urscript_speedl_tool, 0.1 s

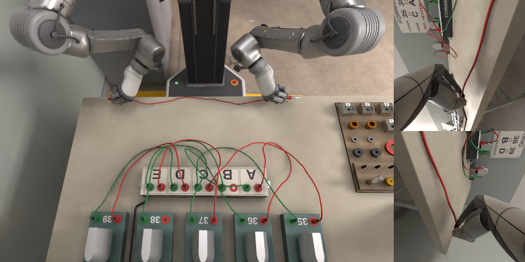R -339 801 493, -82 57 1, -1 0 -100, 1, tips 16 38 135, 18 63 136, 7 47 75, -11 43 66. L 292 802 483, 82 57 -2, 2 0 100, 1, tips 16 -37 135, 17 -62 136, 7 -47 75, -11 -43 67. Base. Camera 844, -3 92 40, 100 4 0

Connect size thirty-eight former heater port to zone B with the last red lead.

speedl(in_tool([-0.042, 0.066, -0.075, 0.05, 0.33, 0.24]), a=5) # right
rq_move(255) # right
set_thumb([0.000, 0.020, -0.009]) # right
set_index([0.000, -0.020, 0.000]) # right
set_middle([0.000, 0.000, 0.000]) # right
set_ring([0.000, 0.000, -0.021]) # right
speedl(in_tool([-0.048, -0.055, -0.080, -0.05, 0.30, 0.08]), a=5) # left
rq_move(255) # left
set_thumb([0.010, -0.049, -0.020]) # left
set_index([0.010, 0.051, -0.030]) # left
set_middle([0.000, 0.000, 0.000]) # left
set_ring([0.000, -0.002, -0.019]) # left
set_base([0.000, 0.000, 0.00])
